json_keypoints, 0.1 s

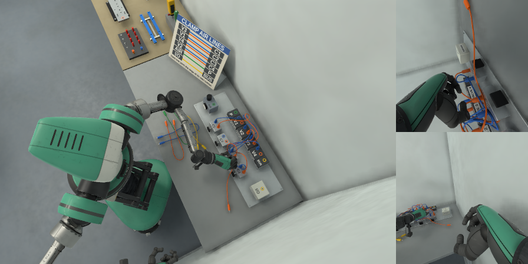R 415 -258 322, 7 70 -71, 98 9 19, 13, tips 17 27 107, 17 67 108, 6 43 74, -10 41 66, -22 39 60. L 600 248 95, 50 73 -47, -83 56 -2, 10, tips 17 -29 106, 18 -65 107, 6 -43 73, -9 -40 65, -21 -39 59. Base. Camera 511 -168 1425, -9 35 -93, 96 26 0
{"right": {"points": [406.8, -342.2, 406.8, 398.8, -259.4, 318.7, 431.2, -256.4, 324.9], "thumb": [16.9, 26.9, 106.9], "index": [17.4, 66.6, 107.7], "middle": [6.1, 43.4, 74.0], "ring": [-10.0, 40.5, 66.3], "little": [-21.7, 39.3, 59.6]}, "left": {"points": [540.0, 160.3, 151.5, 587.7, 256.0, 95.0, 612.8, 239.1, 95.7], "thumb": [17.1, -29.0, 105.7], "index": [17.6, -65.3, 106.9], "middle": [5.9, -43.4, 73.3], "ring": [-9.5, -40.0, 65.1], "little": [-21.1, -39.3, 58.6]}, "base": [0.0, 0.0, 0.000]}

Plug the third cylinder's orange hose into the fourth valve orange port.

{"right": {"points": [406.9, -342.4, 406.7, 398.9, -259.6, 318.6, 431.3, -256.6, 324.8], "thumb": [17.0, 26.5, 107.0], "index": [17.4, 66.8, 107.5], "middle": [6.3, 43.4, 74.0], "ring": [-10.1, 40.5, 65.9], "little": [-21.5, 39.1, 59.5]}, "left": {"points": [545.3, 134.0, 197.2, 581.5, 225.6, 126.7, 609.9, 209.1, 127.5], "thumb": [16.9, -27.1, 106.1], "index": [17.2, -67.0, 108.1], "middle": [5.9, -43.5, 73.7], "ring": [-9.5, -40.0, 65.5], "little": [-20.9, -39.4, 59.1]}}
